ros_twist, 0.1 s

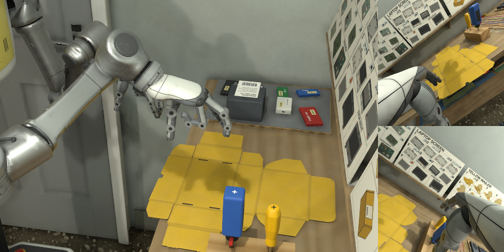R 703 -185 310, 23 2 -97, 97 -4 23, 104, tips 9 -10 133, 26 112 135, 6 113 135, -11 43 72. L 474 120 162, -1 0 -100, -100 0 1, 104, tips 9 10 133, 26 -112 135, 7 -113 135, -11 -43 71. Base. Camera 856 -1066 880, -16 83 -53, 98 19 -1

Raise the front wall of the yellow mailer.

right_twist: {linear: {x: -0.036, y: 0.042, z: 0.029}, angular: {x: -0.03, y: -0.03, z: 0.00}}
right_gripper: {position: 0.104}
right_thumb: {thumb_x: 0.000, thumb_y: 0.000, thumb_z: 0.000}
right_index: {index_x: 0.000, index_y: 0.000, index_z: 0.000}
right_middle: {middle_x: 0.000, middle_y: 0.000, middle_z: 0.000}
right_ring: {ring_x: 0.000, ring_y: 0.000, ring_z: 0.000}
left_twist: {linear: {x: -0.031, y: 0.037, z: 0.013}, angular: {x: -0.04, y: -0.03, z: 0.00}}
left_gripper: {position: 0.104}
left_thumb: {thumb_x: 0.000, thumb_y: 0.000, thumb_z: 0.000}
left_index: {index_x: 0.000, index_y: 0.000, index_z: 0.000}
left_middle: {middle_x: 0.000, middle_y: 0.000, middle_z: 0.000}
left_ring: {ring_x: 0.000, ring_y: 0.000, ring_z: 0.000}
cmd_vel: {linear: {x: 0.010, y: -0.006}, angular: {z: 0.04}}
